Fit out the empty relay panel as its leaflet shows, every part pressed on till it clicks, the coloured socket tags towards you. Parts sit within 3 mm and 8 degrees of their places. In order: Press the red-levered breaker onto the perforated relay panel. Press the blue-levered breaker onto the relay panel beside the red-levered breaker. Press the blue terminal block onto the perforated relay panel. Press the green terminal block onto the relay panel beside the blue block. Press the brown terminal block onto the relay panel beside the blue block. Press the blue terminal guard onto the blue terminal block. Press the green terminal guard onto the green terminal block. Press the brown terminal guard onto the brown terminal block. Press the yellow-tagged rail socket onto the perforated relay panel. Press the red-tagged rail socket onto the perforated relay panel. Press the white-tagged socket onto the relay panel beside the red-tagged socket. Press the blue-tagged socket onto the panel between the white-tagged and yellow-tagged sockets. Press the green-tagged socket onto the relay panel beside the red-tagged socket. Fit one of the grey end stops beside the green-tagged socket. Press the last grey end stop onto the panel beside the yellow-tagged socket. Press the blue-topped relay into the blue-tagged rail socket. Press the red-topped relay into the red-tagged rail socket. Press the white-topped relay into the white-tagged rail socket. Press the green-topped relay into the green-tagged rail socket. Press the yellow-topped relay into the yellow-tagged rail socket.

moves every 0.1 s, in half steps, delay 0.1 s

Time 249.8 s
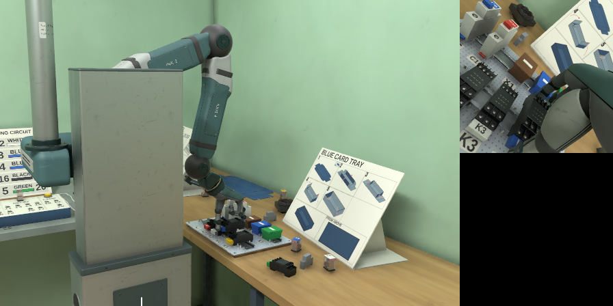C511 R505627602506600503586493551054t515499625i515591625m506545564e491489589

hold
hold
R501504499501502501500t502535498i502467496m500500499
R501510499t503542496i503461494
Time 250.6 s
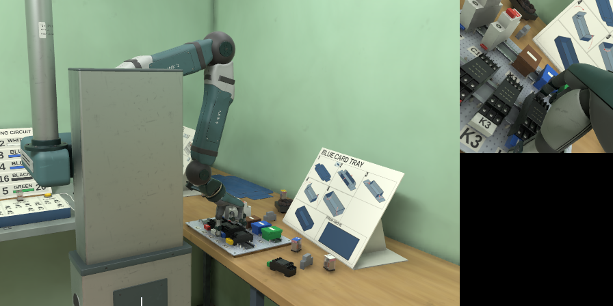C511 R505631601505600503587494550053t515499625i516590626m506545563e492493590

R500512500
R500516500
R500520500
R500520500
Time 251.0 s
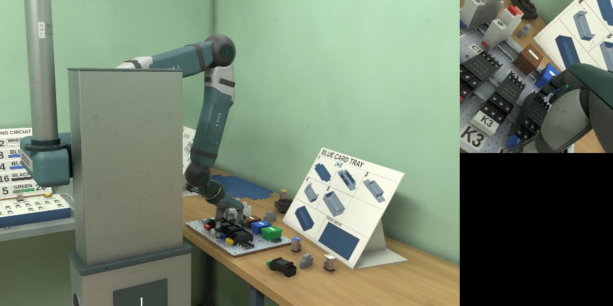C511 R505632601506600503587493550053t515499624i516590625m506545563e493495590

R500518500
R500520500
R500520500
R500520500
hold
R500518500
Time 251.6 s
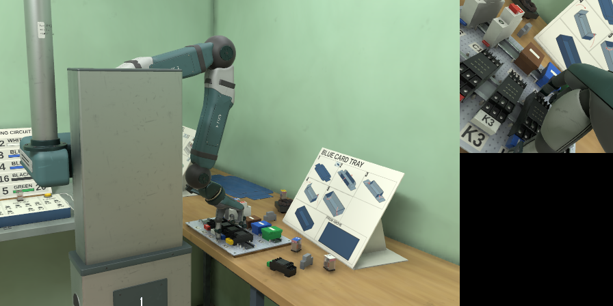C511 R505633601506600503587493550053t515499624i516590625m506545563e493496590

R500506500
R500496500
R500496500
hold
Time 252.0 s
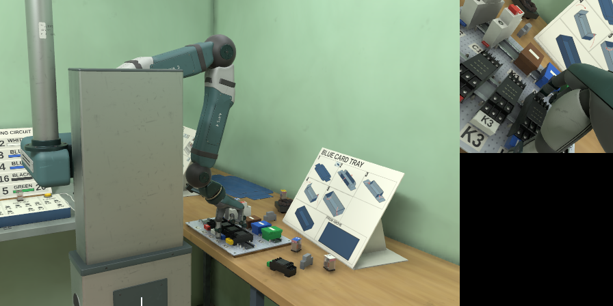C511 R505632601505600503587494550053t515499624i516590626m506545563e493495590

hold
R500500500t501522500i501479499
R500496500t499500500i500499500
R500470500t500498500i500502500
R504442501503504500500t500496500i500504500
R528428502514520503500t501493500i500511500m500499503
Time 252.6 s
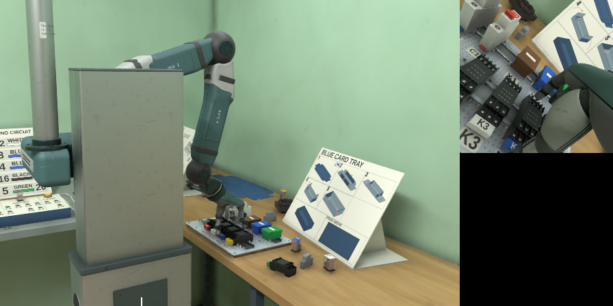C511 R505628601506600503587493549056t515497624i516591625m506545563e492492589

R560430504527538506500t500496500i499510500m500500506
R594440506536552509500m500500506
R613452506538556509500m500500506
R598466502537548508500m500499505
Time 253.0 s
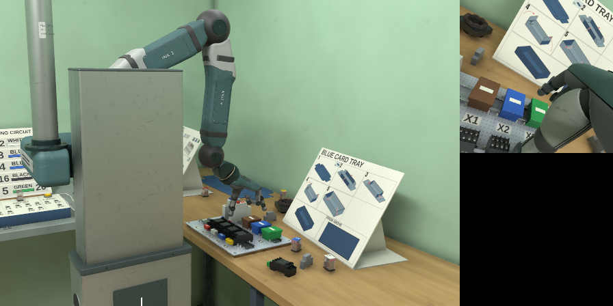C511 R521614603505597523598491519066t515492624i516602625m506544569e489479582

R565480499530538506500m500499504
R531492496517522502500m500500503
R510498496
hold
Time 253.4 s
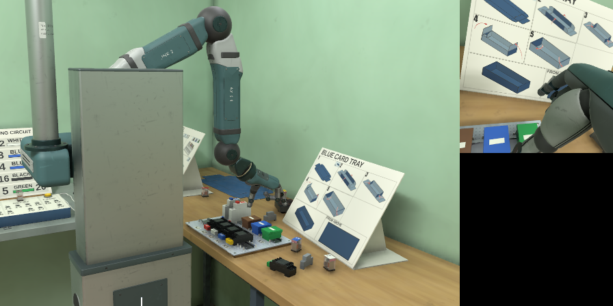C511 R533610604508592539600494494066t515492624i516602625m506544574e489477578

hold
B501500500
R500500500 B508500500
B522500500
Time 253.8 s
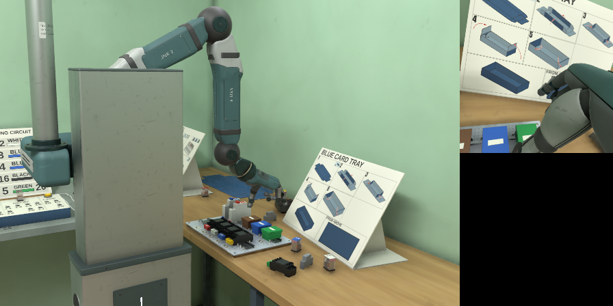C511 R533610604508592539600493494066t515492624i516602625m506544574e490477578

B538500500
B549500500
B554500500
B554500500
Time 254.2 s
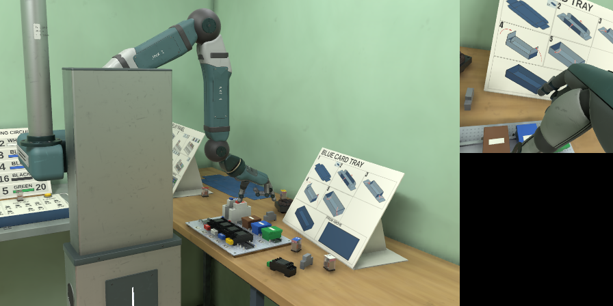C511 R523610619508592539600493495066t515492624i516602625m506544574e482477590

B548500500
B537500500
B523500500
B508500498
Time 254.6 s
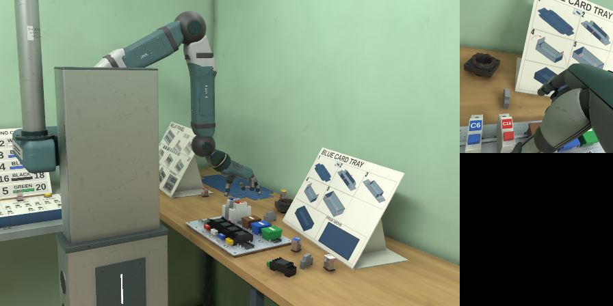C511 R514610636509592538600493495066t515492624i516602625m506544574e471477608

B500500492
B499500481
B500500469
R499500501 B500500458
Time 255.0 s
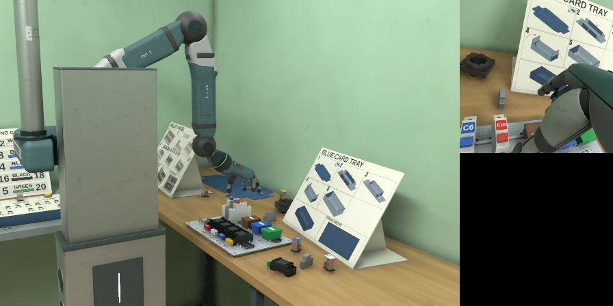C511 R516610632510592538599493491066t515492624i516602625m506544574e471477608

B500500448
B500500440
R500500500 B500500433
B500500428
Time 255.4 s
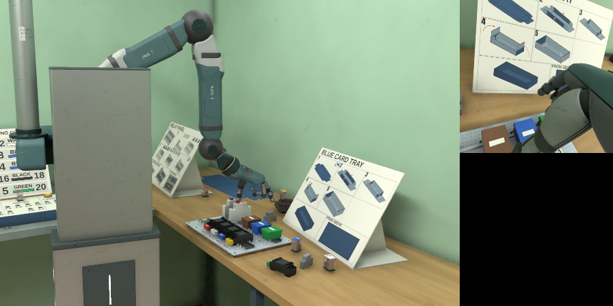C511 R525610614516592536596493475066t515492624i516602625m506544574e477477598

B500500425
B500500422
B500500422
B500500423
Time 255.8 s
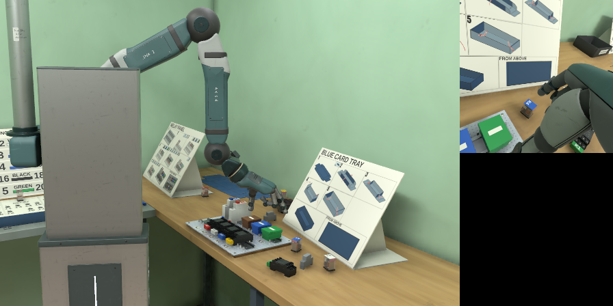C511 R532610586524592531588493453066t515492624i516602625m506544574e482477583

B500500426
B500500431
B500500438
B500500446
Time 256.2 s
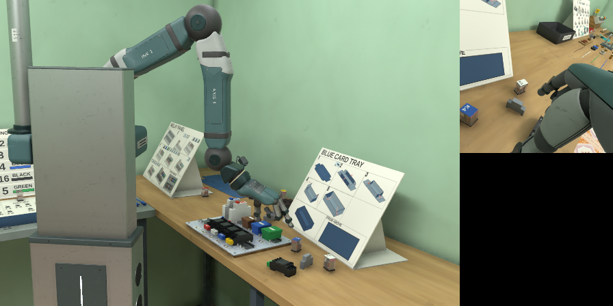C511 R533610560530592526576493435066t515492624i516602625m506544574e483477567

B500500455
B500500465
B500500475
R500500502 B500500487
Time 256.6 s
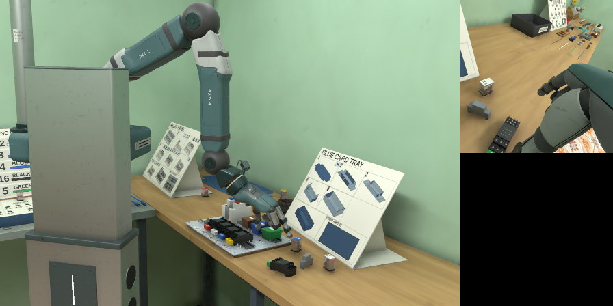C511 R531610545533592521567493426066t515492624i516602625m506544574e482477557

hold
hold
hold
R510528508502500498500 B500500500
R523558517504498496500
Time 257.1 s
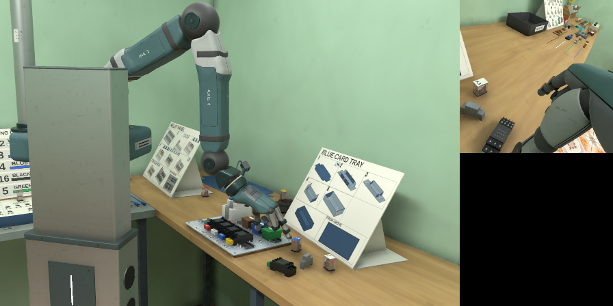C511 R530610543533592521566493425066t515492624i516602625m506544574e482477555

R529574521504498496500
R527576521504498494500
R519570517
R510562512502500498500
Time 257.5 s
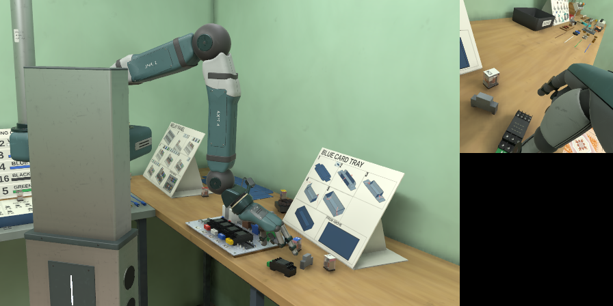C511 R536624547536590524567493426066t515492624i516602625m506544574e490492556

R506548506502500498500
R502534502
R498518500
R498506498
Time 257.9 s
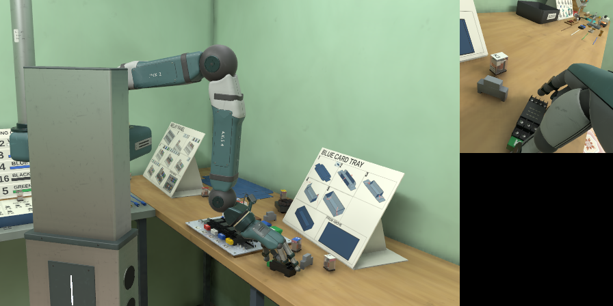C511 R538635549537589525567493426066t515492624i516602625m506544574e494504556

hold
hold
Rt500505500i499493500
hold
Rt500505500i500494500
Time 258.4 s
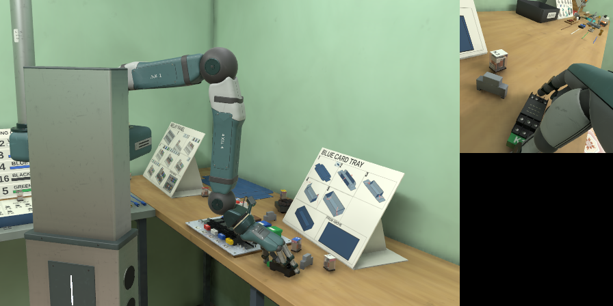C511 R538636549537589525567493426064t515493624i515600625m506544574e494505556

Rt500505500i500496500
Rt500502500
Rt500503501i500496501m500500498
R500500500498498502500t500504501i500495501m500500497
R502498502490488510500m500500497
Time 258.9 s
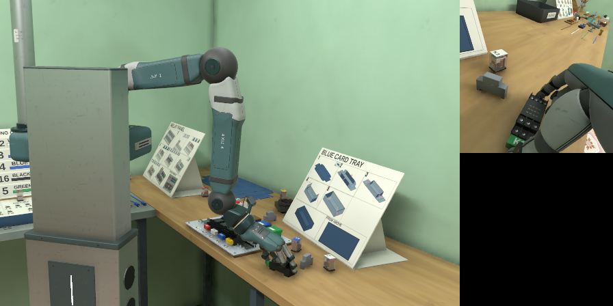C511 R538636549537589525567493426056t515498625i515593625m506544573e494505556

R504498502483476517500m500500497
R506498504473466523500
R506498504467456525500
R506498506465452523500
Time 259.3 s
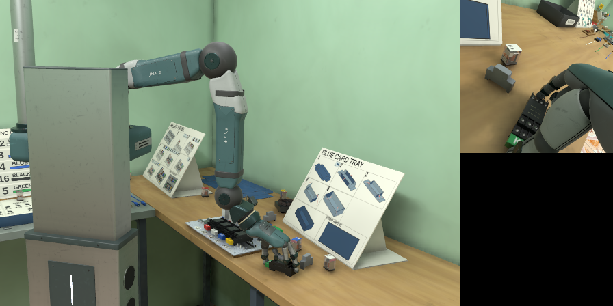C511 R538636549520597516581493442055t515498625i515593626m506544570e493501557

R504498506465452517500
R502500506464454513500
R502500506466456511500
R500500506470462507500
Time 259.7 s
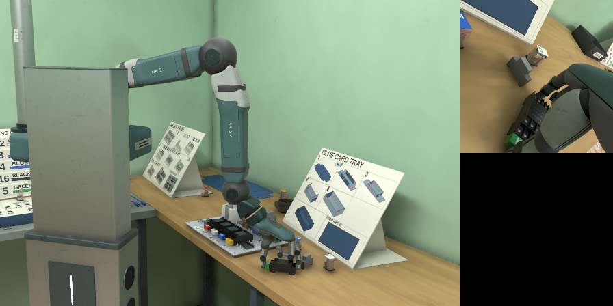C511 R538636549506600493597493477055t515498625i515593626m506544570e493499559

R500500506480476503500
R500502500504506498500
R500502496526532495500
R500502496522528497500
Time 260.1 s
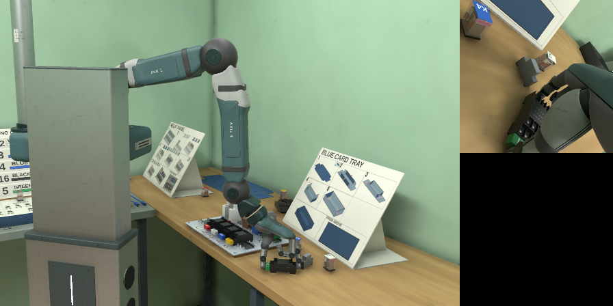C511 R538636549506599488598493484055t515498625i515593626m506544570e494499560

hold
hold
R500498500t501506500i501494500
R498494500t501514501i501487501m500500499
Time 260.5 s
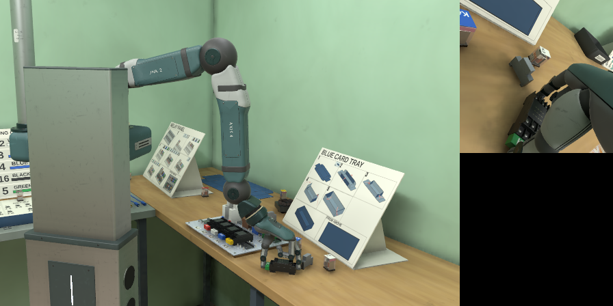C511 R538636549506600495597493475055t515498625i515593626m506544570e493498560

R494476502t501522500i502479500m500500497
R484454504t500525500i501476499
R456440513t501524500m500500497
R425438522m500500497
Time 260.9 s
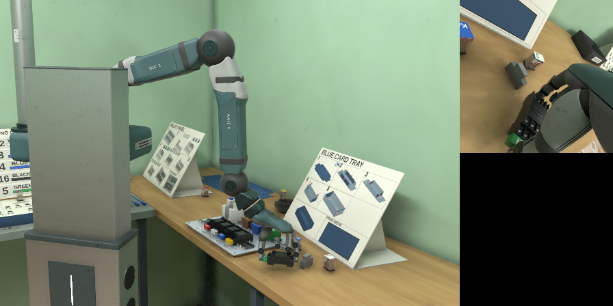C511 R535629550506600494597493475053t515500625i515592625m506544567e492493560

R405438529502502500500m500500497
R401442531m500501498
R413452527
R431462520
